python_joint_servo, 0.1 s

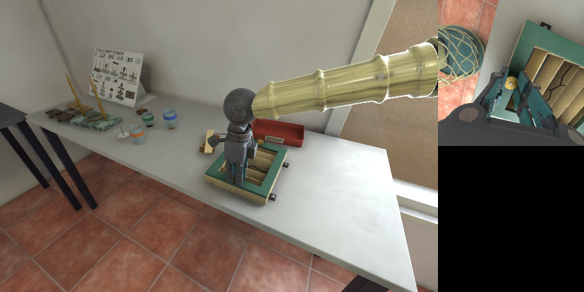R joints 124 23 67 117 115 70 5, 573 54 64, 0 0 -100, 98 -21 0, 21. Torso joints 453. Base. Camera 136 18 497, 79 16 -59, 20 -98 0
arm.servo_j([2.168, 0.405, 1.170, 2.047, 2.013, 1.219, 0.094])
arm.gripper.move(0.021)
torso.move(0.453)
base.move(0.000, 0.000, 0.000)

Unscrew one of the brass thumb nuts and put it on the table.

arm.servo_j([2.113, 0.428, 1.231, 2.044, 1.973, 1.273, -0.351])
arm.gripper.move(0.013)
